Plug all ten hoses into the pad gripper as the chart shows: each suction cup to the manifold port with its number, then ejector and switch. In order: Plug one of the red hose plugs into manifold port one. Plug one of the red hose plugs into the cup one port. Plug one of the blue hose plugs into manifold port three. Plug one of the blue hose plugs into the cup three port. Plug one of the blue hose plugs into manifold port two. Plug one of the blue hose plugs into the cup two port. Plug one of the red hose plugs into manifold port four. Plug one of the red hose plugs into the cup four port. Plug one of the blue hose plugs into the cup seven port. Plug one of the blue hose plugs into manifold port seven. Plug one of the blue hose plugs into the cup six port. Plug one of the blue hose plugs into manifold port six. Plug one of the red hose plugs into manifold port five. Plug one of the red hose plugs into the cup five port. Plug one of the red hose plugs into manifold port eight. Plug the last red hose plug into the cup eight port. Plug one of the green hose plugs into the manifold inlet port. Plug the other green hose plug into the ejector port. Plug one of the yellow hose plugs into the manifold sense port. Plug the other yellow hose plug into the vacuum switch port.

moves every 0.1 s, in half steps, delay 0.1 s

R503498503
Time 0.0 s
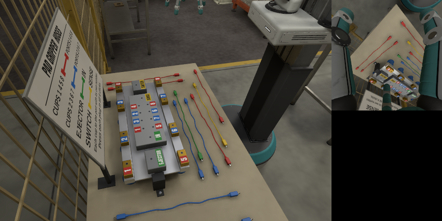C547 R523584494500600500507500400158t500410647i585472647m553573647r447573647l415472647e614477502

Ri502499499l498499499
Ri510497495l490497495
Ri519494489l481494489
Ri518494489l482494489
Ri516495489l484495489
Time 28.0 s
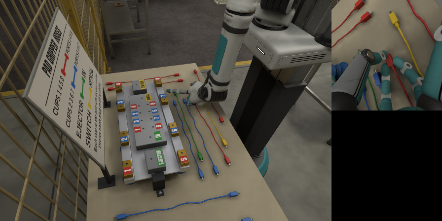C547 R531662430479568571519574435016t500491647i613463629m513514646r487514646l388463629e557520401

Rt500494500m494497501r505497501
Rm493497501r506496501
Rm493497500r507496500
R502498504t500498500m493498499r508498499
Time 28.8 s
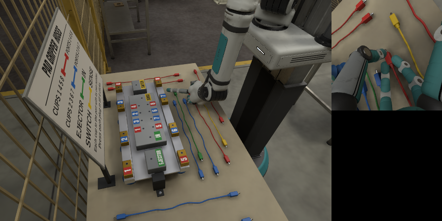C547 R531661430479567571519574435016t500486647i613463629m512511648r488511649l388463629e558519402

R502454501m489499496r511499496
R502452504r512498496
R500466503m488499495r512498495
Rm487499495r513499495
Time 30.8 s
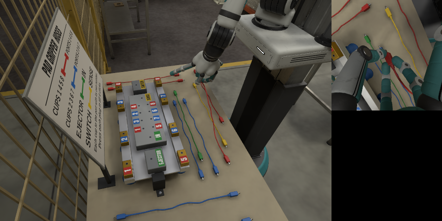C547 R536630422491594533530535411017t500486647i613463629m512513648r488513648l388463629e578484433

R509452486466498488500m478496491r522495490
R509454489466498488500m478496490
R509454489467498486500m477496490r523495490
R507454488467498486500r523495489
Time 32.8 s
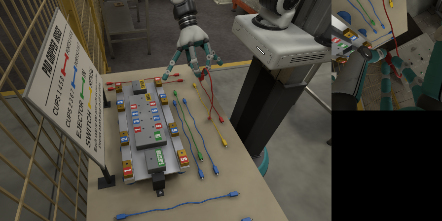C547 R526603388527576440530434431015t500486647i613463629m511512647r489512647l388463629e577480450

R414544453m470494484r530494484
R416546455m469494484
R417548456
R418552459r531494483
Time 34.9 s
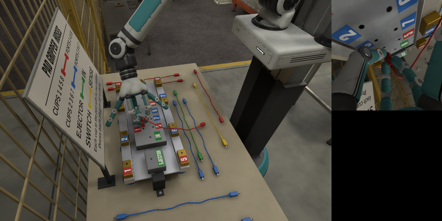C547 R478637367526574438530433432015t500486647i613463629m511512647r489512647l388463629e534523433

R502508501m462493478r537494479
R503508503
R502510504
hold
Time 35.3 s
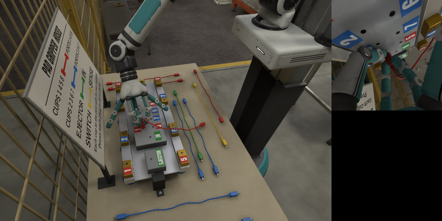C547 R478639367526574438530433432015t500486647i613463629m511512647r489512647l388463629e533524433

R503508503r537493478
Rm462492477
hold
hold
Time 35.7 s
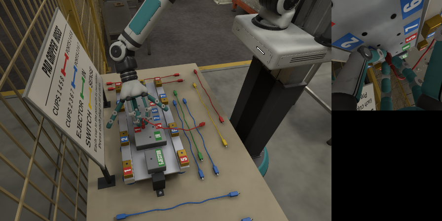C547 R478639367526574438530433432015t500486647i613463629m511512647r489512647l388463629e533525433

Rm462491477
hold
Rm462491476
Rr538492477
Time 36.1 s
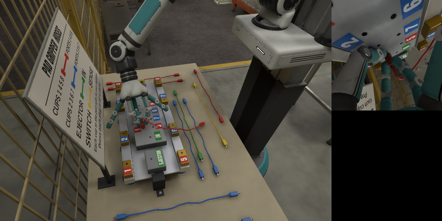C547 R478639367526574438530433432015t500486647i613463629m511512647r489512647l388463629e533525433

hold
Rm461490476
hold
R503508503
R504512501m461490475
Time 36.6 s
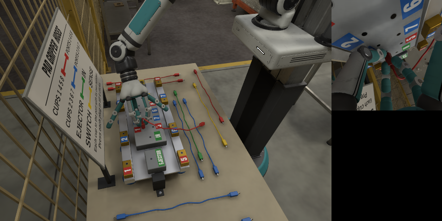C547 R478639367526574438530433432015t500486647i613463629m511512647r489511647l388463629e533525433

R506518499r538491477
R506522499m461489475
R506524502r538491476
hold
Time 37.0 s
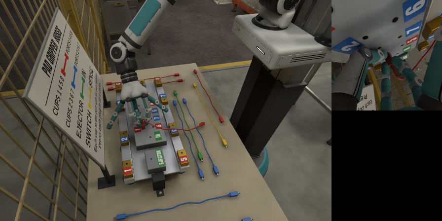C547 R478641367526574438530432433013t500489645i613463629m511512647r489512647l388463629e532526432

R506518502t500496502m461489474
R505516504t500495503
R503510503t500494503m461488474r538490476
R504502501t500493504
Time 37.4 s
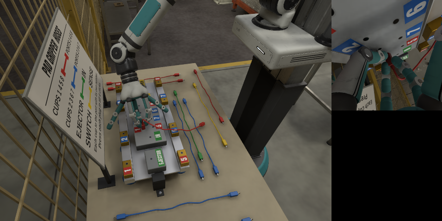C547 R478641367526573437530432433013t500489645i613463629m511512647r489512647l388463629e532526433

R504500501t500492504
Rm461488473
R503502503t500492503r539491475
hold
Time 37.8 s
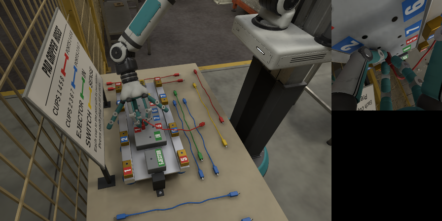C547 R478640367526574438530433432012t500488646i613463629m511510647r489510647l388463629e533525432

Rt500496502m473494486r526495487
R502502504t500499501i499500501m489499496r510499497l501500501
R500502503i498501502m494500499r505500499l502501502
R500500503t500499500m496500499r504500499
R500500503i498501502r504500499l502501502
Rt500497501i499500501m496501499r503501499l501500500
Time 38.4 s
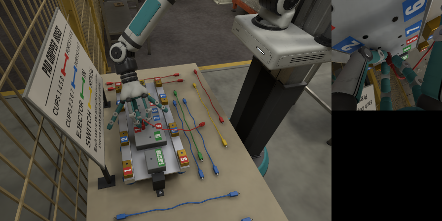C547 R478640367526574438530433432015t500488645i611464631m513511648r488511647l389464631e532525432

Rt500493501i501500499m499504499r501504499l499500499
Rt500490501i502499498m500506499r499507499l497499498
Rt500489502m500507499
Rt500488503m500507499r499506500
Rt500487504r499505500
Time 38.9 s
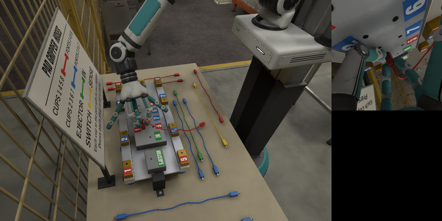C547 R478640367526574438530433432023t500485643i612463630m514517647r487517646l387463629e533525432

Rt500487505m499503500r499502500l499500499
Rt500486505m499501500r499500500
Rt500486506m500499500r500499500
Rt500481506m502501500r499501500l498499498
R502502504t500480506
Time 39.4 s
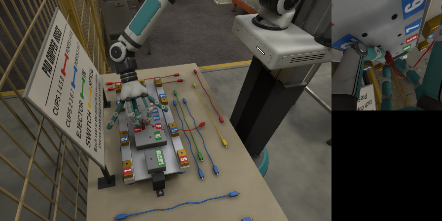C547 R478640366526574438530433432028t500482643i612463630m514520646r486519646l389464631e533525432

R502498504t500479506
R502492504t500479506
R502484504t500480506
R500466510
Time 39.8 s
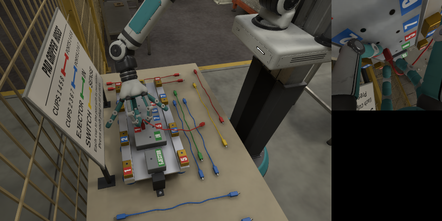C547 R478638366526574438530433432037t500473646i612463630m515521646r485521646l387463629e533524432

R499450514t500487504
R496436520t500499501
R494432523t500512498
R491432526t500514496
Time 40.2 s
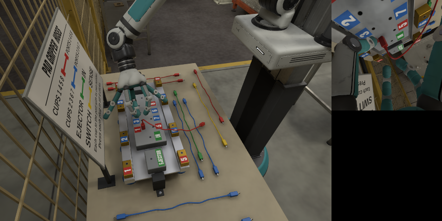C547 R477627369526574438530433432045t500460650i612463630m516521646r485521646l387463629e536518435

R491438526t500511497
R493458518
hold
hold
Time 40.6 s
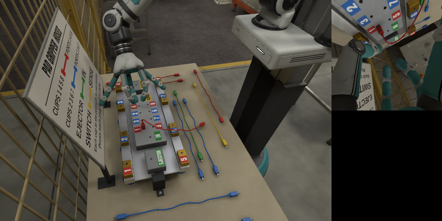C547 R475617373526574438530433432036t500473647i612463630m516521646r485521646l387463629e539512438

hold
R509498505504502498500t500499500m501501500r499502500
R519498508508504496500t500495500m503504500r497505500
R532498511514508496500r497505500
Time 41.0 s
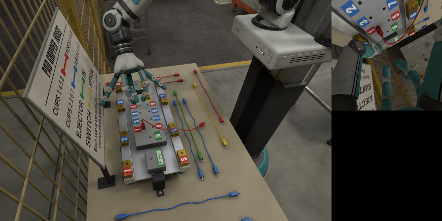C547 R476617374526575440528434430037t500473647i612463630m516522646r485521646l387463629e539511438

R544498512519512495500
R555500514525516492500
R561500516529516490500
R563502518530516491500
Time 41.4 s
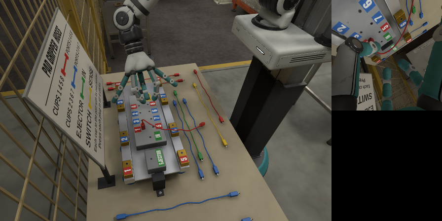C547 R486618376525582449517444419046t500469647i612463630m518525646r482526646l387463629e545504437

R563502518530518491500
R566502517529518490500
R566500517529518490500
R563500518532516490500
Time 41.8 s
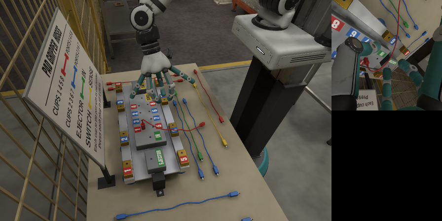C547 R500619380526590464502463407047t500469647i612463630m518525646r482526646l387463629e553497436

R563500518532516490500
R563502518530518491500
R563504518530518491500
R560508515529516490500
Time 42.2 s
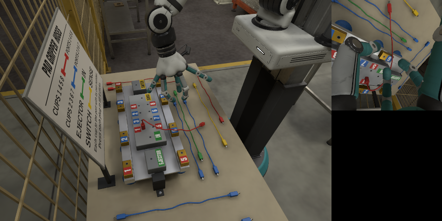C547 R513620383528594482488485402047t500469647i612463630m518525646r482526646l387463629e560493434

R555516514530516488500
R550528515530518488500
R544538512530518491500
R540546512530518491500
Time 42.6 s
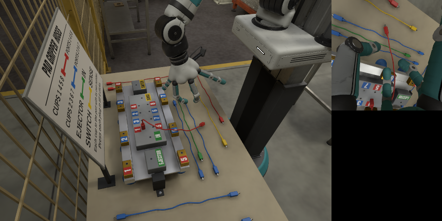C547 R525624386535594499475508404047t500469647i612463630m518525646r482526646l387463629e562493430

R536550509529516490500
R534552509529518490500
R534554509529518490500
R534558509528516491500
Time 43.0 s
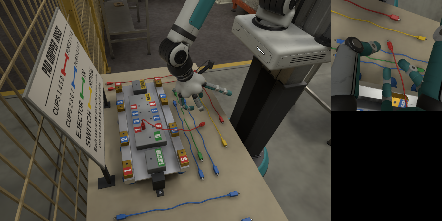C547 R532635388543589514464531412047t500469647i612463630m518525646r482526646l387463629e558500422

R532562511523514493500
R526560509517510495500
R522556508511506496500
R513542506
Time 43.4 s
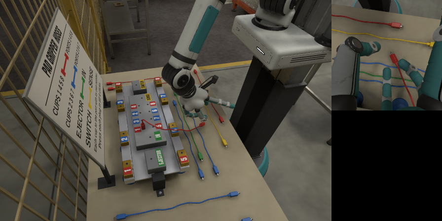C547 R538648390549584524458546422047t500469647i612463630m518525646r482526646l387463629e553511414

R507528503
R503512503
hold
hold
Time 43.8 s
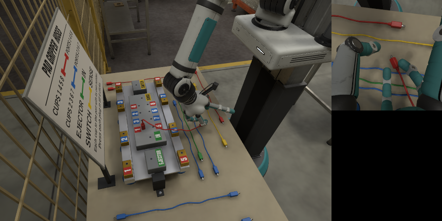C547 R540654390549583524458547422047t500469647i612463630m518525646r482526646l387463629e551516411

R500508500
R500520497
R501526496
R501524496
R503514497
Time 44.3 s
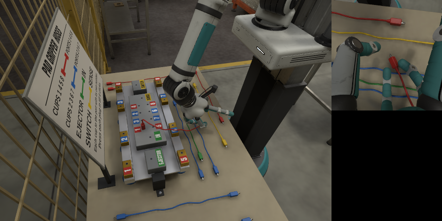C547 R539657389549583524458547422047t500469647i612463630m518525646r482526646l387463629e550519410

R501508498t500502500m499499500r500499500
R501504498t500505500m497497500r502496500
R498502499t500505500
R498500499t500505500m498496500r503496500
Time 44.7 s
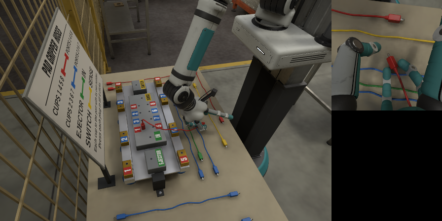C547 R539660388549583524458547422044t500471647i612463630m518525646r482525646l387463629e549521409

R500502497t500505500m498496500r503496500
R500502497t500505500m498496500r503496500
R500502497t500505500m497496500r503496500
Rt500505500m497496500r503496500
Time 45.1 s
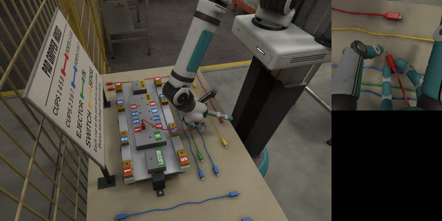C547 R539661387549583524458547422032t500477647i612463630m515520646r485520647l387463629e549522408

Rt500505500m497496500r503496500
Rt500505500m496496500r500501500
Rt500505500m496496500
Rt500505499m495495499
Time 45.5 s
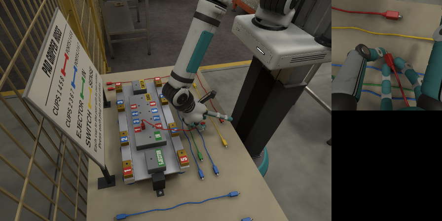C547 R539661387549583524458547422023t500483647i612463630m514517647r487516647l387463629e549522408

Rt500506500m495495499
Rt500505500m495495499
Rt500505500m495495499
Rt500505500m494495499
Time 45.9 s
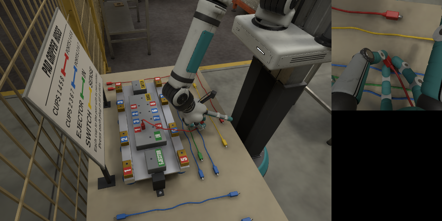C547 R539661387549584524458547422018t500490647i612463630m511512648r485518647l387463629e549522408

Rt500505500m494495499
Rt500505500m494495499
Rt500493499m498500499r509491499
Rt500488499m501505498r509490499
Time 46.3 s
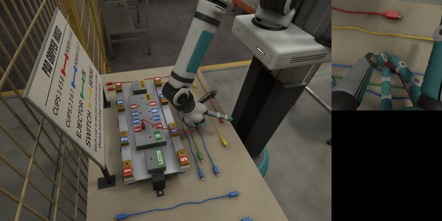C547 R539661387549584524458547422011t500495648i612463630m508508648r484519647l387463629e549522408

Rt500488498m501506498r510489498
Rt500495499m499508498r510490496
Rt500501500r510492495
R500496503r510493495
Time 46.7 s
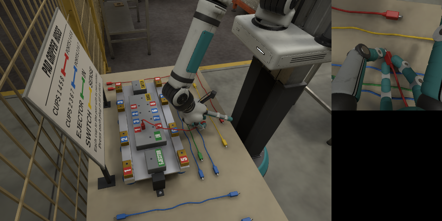C547 R539661387549584524458547422018t500483646i612463630m513511647r488512649l387463629e549522408

Rm493502499r510495495
R502492501m491501499
R502488501m490500498r509498495
R502476501m488498497r508499496
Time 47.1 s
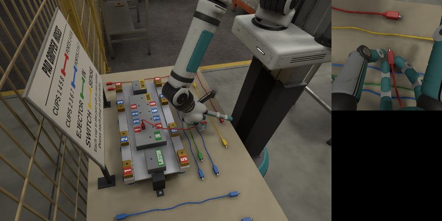C547 R539661387549583524458547422016t500486646i612463630m515515647r491508647l387463629e549522408

R500464503m488496497r508501497
R500452503m488494496r507503498
R503450503m487492495r507505499
R503466503m487491494r507506499
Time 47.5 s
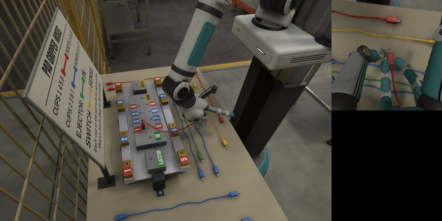C547 R539654387549584524458547422015t500486646i612463630m513519649r492506645l387463629e551517410

Rm487490493r508506500
Rm487488492r508507500
Rm486488492r509507500
Rm486487491
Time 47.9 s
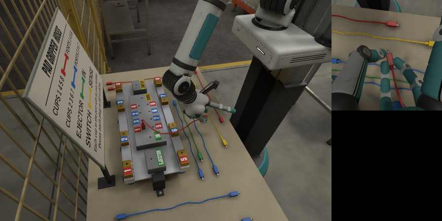C547 R539650387549584524458547422016t500486646i612463630m511517649r489508646l387463629e552514411

Rm485488491r511506499
Rm485489491r513506499
Rm484490490r514505498
Rr515503497
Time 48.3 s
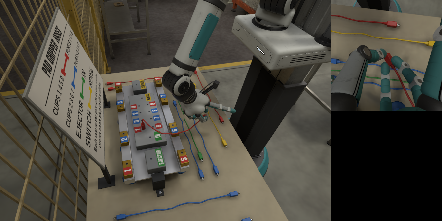C547 R539650387549584524458547422016t500486646i612463630m511511648r487513648l387463629e552514411

Rr515499495
Rm503504503r500496498
Rm509509507r494495500
Rm510510508r493495501
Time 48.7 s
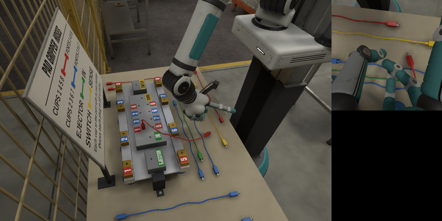C547 R539650387549584524458547422008t500486646i612463630m497502639r500517646l387463629e552514411

Rm508508506
Rr499496499
Rr499497499
hold
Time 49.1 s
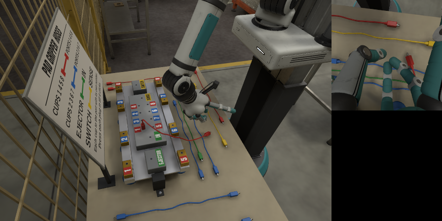C547 R539650387549584524458547422013t500486646i612463630m508511646r492513647l387463629e552514411

hold
R498490499500502503500
R494480495501506508500
R488464490500512513500
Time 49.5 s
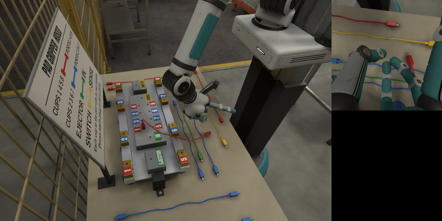C547 R539649387549584524457547423013t500485646i612463630m508511646r491512647l387463629e552514411

R483450483499518517500
R478438480498524522500
R476432478500526523500
R475430474500526526500
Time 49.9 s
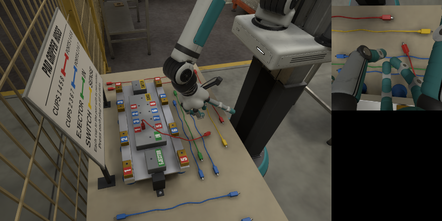C547 R535640383541589518443541429013t500485646i612463630m508511646r491511647l387463629e557505415

R475432474500526526500
R475432474500528526500
R473432476498528524500
R473432473498526524500
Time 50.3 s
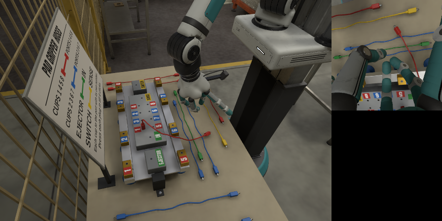C547 R528626377526596512423528443013t500485646i612463630m508511646r491511647l387463629e565496421

R471438472501526524500
R468448466501526524500
R463460463498526524500
R457476458498526524500
